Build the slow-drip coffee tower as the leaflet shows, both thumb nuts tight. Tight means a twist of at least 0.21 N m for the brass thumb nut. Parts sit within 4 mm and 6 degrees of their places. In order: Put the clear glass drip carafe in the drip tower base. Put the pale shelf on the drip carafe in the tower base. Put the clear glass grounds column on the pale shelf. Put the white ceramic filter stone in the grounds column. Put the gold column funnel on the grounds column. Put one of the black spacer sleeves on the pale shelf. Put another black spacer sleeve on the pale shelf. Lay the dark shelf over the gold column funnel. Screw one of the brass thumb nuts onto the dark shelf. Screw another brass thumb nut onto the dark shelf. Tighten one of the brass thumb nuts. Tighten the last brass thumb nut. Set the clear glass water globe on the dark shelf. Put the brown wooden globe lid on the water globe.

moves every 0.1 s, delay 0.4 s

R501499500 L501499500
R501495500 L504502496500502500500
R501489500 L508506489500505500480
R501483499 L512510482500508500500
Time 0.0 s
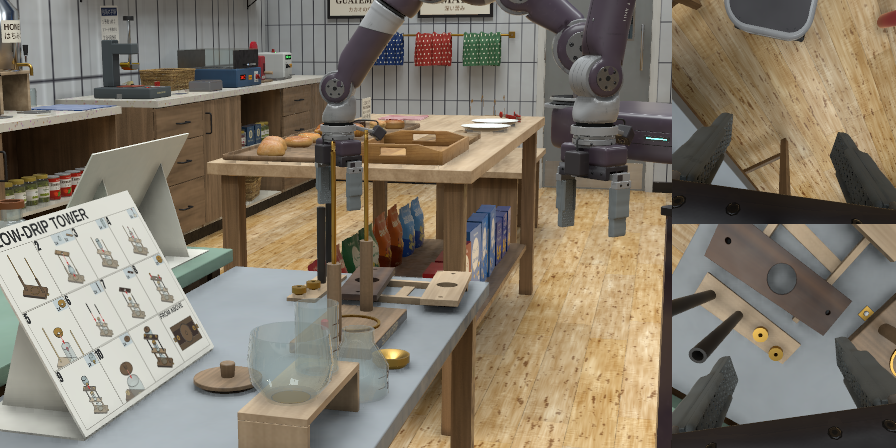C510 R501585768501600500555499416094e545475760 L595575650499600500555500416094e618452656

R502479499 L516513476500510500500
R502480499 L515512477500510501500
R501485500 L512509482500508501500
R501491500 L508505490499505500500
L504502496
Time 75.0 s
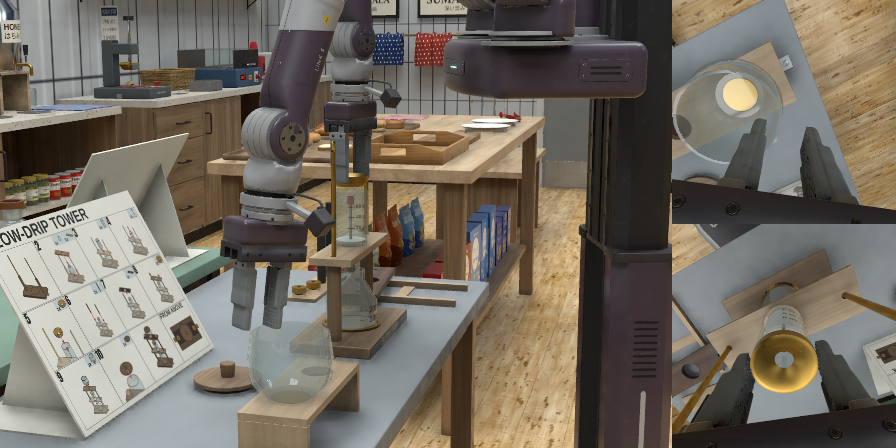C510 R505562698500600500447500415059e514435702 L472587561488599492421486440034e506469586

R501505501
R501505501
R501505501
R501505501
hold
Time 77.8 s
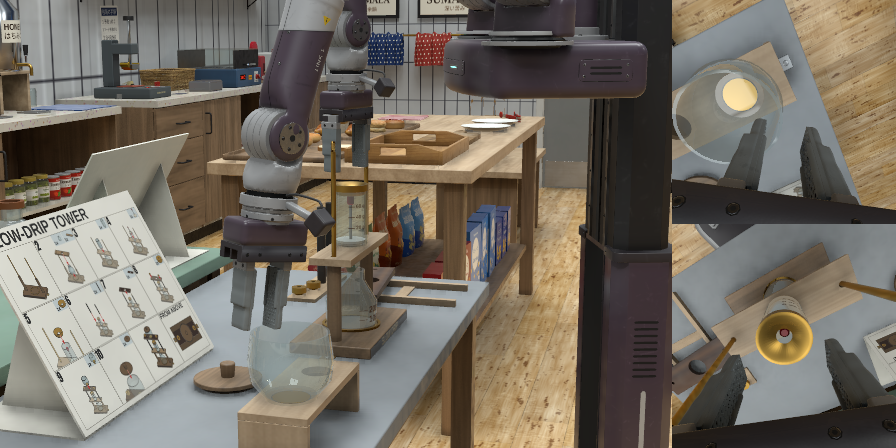C510 R502555701500600500442500419076e510428706 L472587561488599492421486440034e506469586

R483504550499513500500
R487507555500513500500
R493509556500513500500
R497511556500514500466
R500512556501514500500
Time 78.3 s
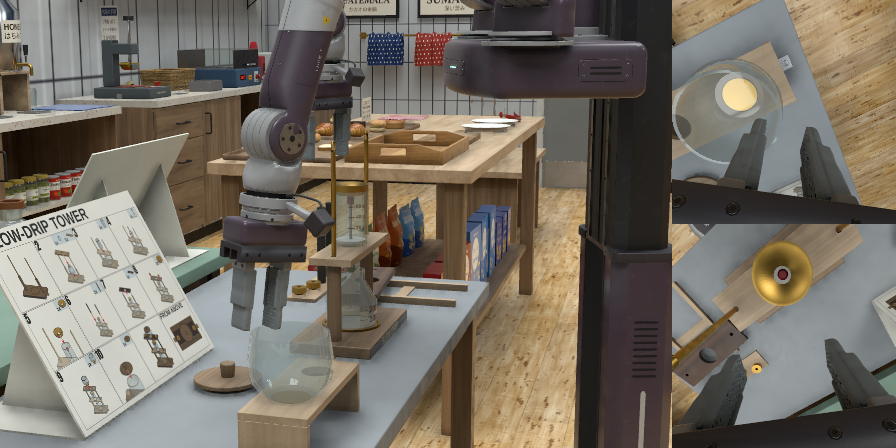C510 R492554717500600500429500430076e504428722 L472587561488599492421486440034e506469586

R502514556501514500500
R503514556501514501500
R504515556501514501500
R505517554500514500500
R505519553500514500500
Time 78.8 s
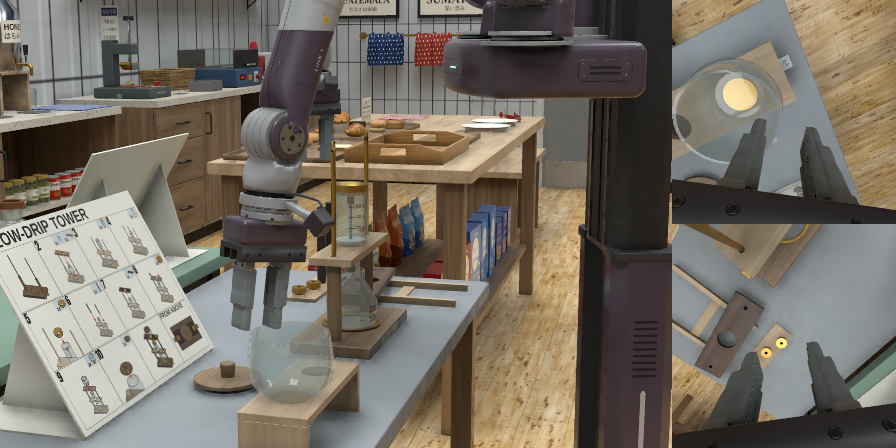C510 R489560746501600499414501450042e502435746 L472587561488599492421486440034e506469586

R505523551501514500500
R505526546501513500500
R505528535501512500500
R503529524501510500500
R502524514501506500500
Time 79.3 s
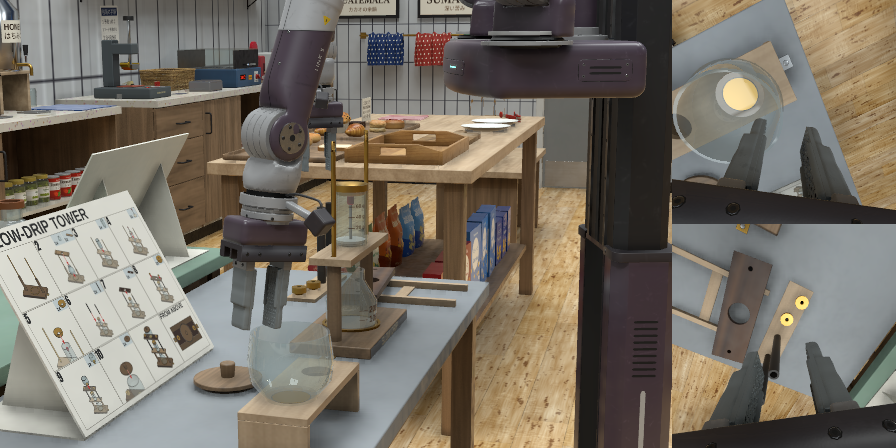C510 R490569774501600498404500473042e506446767 L472587561488599492421486440034e506469586

R501518506501503501500
R500509501
R501503500
R501499500501500500500
hold
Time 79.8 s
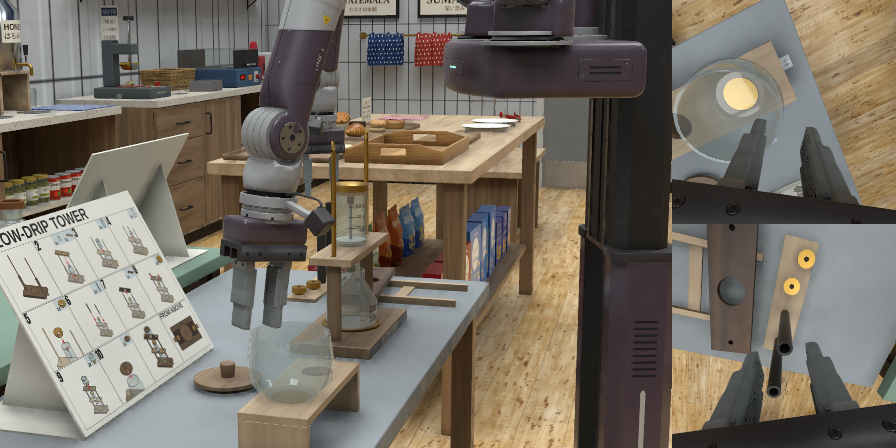C510 R491583788501600498400501490042e507460776 L472587562488599492421486440034e506469586

hold
R501504500
R501509500
R500512500
R501512499
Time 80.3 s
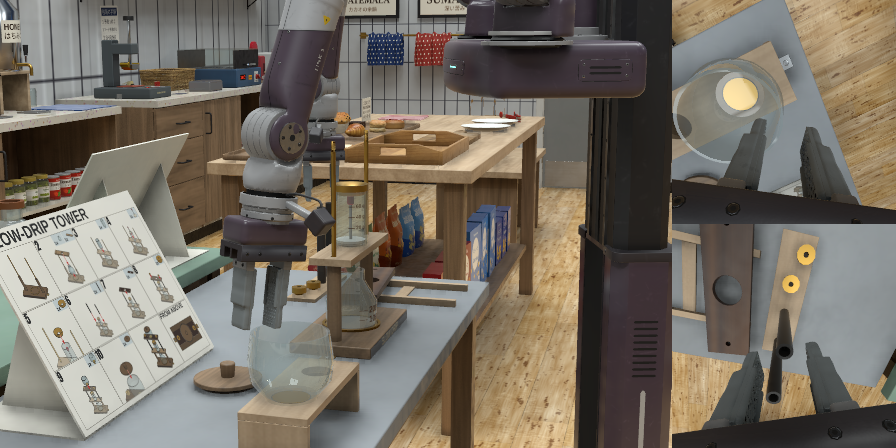C510 R491585788501600499400501491042e507460776 L472587561488599492421486440034e506469586

R501511499
R501511499
R500511500
R501511500
R501511500
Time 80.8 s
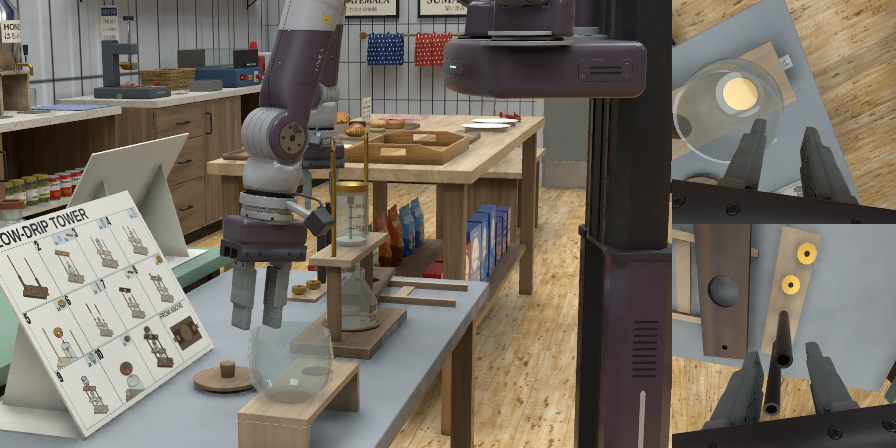C510 R491590787501600499400501491042e506466777 L472587562488599492421486440034e506469586

R501510499
hold
R501501500
hold
R501499500500500501467
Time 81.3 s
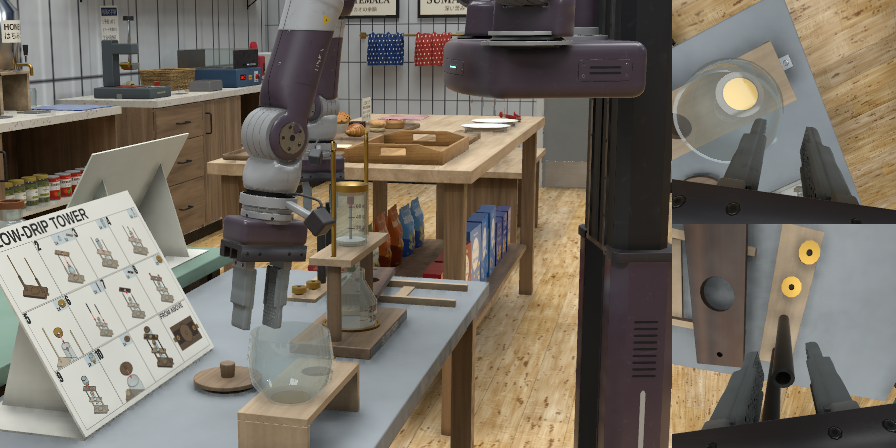C510 R491597787501600499400501491042e505472777 L472587561488599492421486440034e506469586

hold
R501499500500500500500
hold
R501498500
R501494500
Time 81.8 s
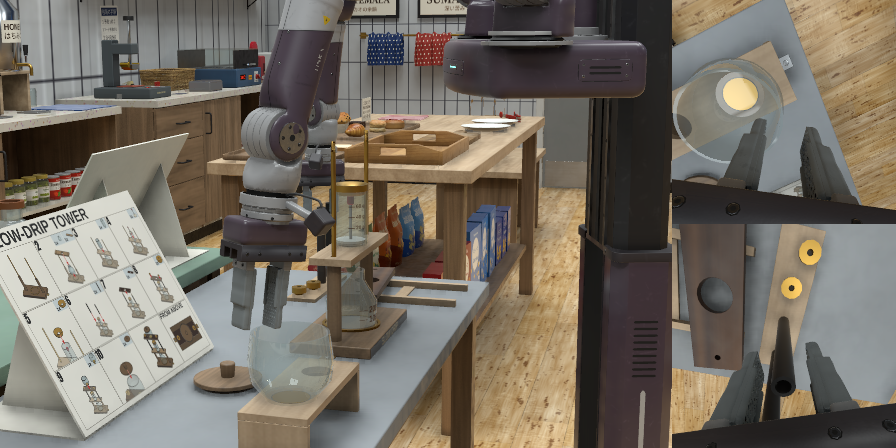C510 R491598787500600499400500491019e505472777 L472587561488599492421486440034e506469586

R501489500
R501483500
R501479500
R501480500
R501484500
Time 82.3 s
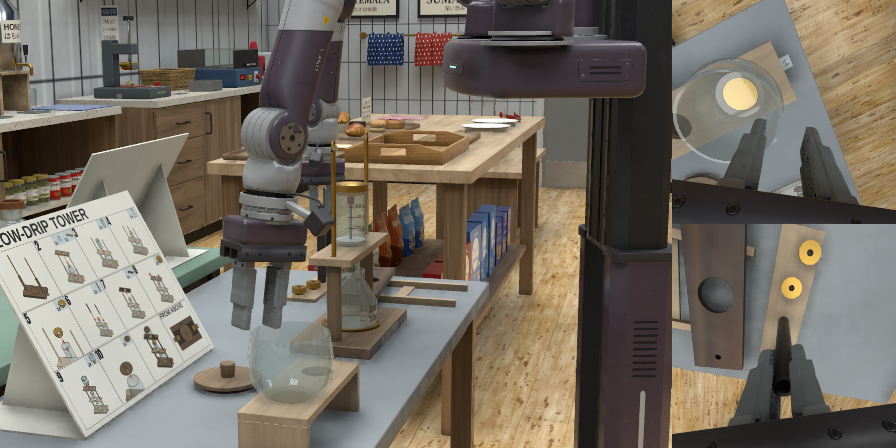C510 R491596787500600499400500491016e505470777 L472587562488599492421486440034e506469586

R501491500
hold
hold
hold
hold
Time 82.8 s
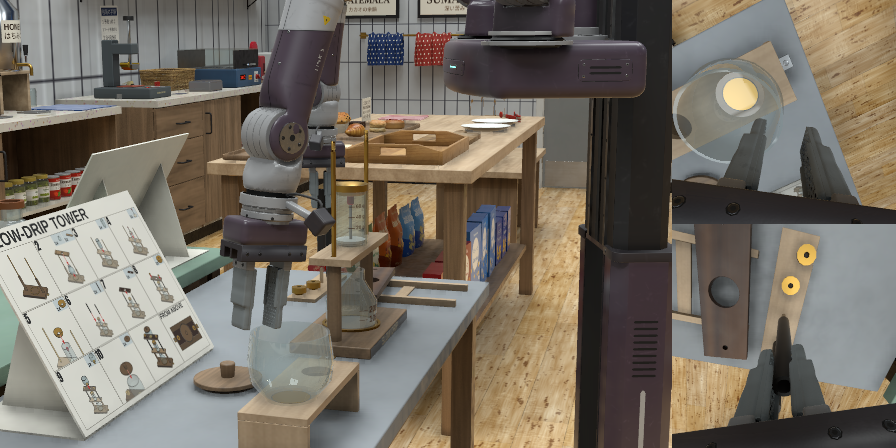C510 R491587787500600499400500491016e506462776 L472587561488599492421486440034e506469586

R501499499
hold
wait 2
R501494495500499500500
R502488490500498500500
R502482484500497500500
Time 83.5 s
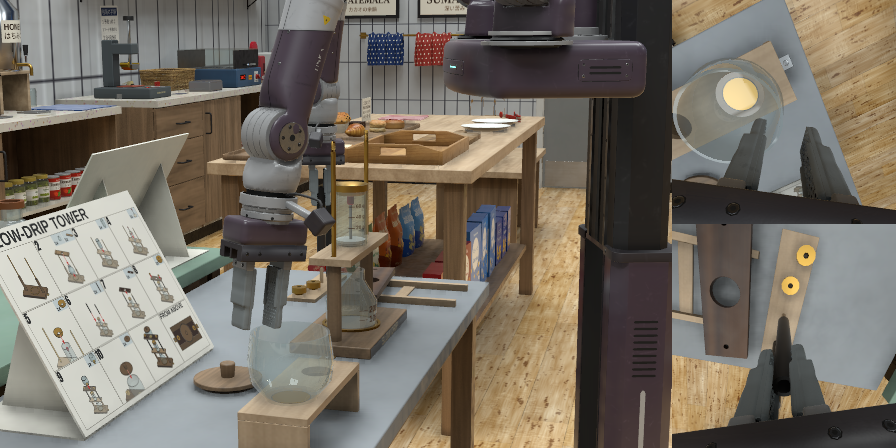C510 R491587787500600499400500491016e506462776 L472587561488599492421486440034e506469586

R503478479500496500500
R503471471500495500500
R503464465499494500500
R503461461499493499500
R503460459499493499500
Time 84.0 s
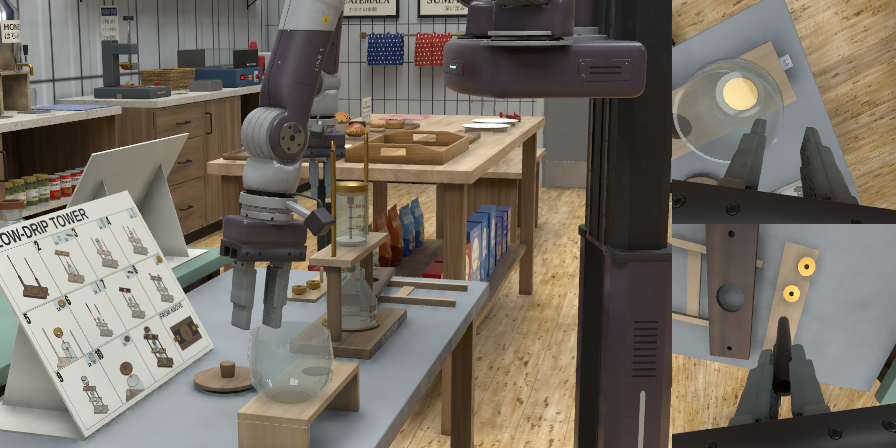C510 R492580781500600500401500487016e505455772 L472587562488599492421486440034e506469586

R503460459499493500500
R503460459499493500500
R503460459500493499500
R503460459500493499500
R504460459499492500500
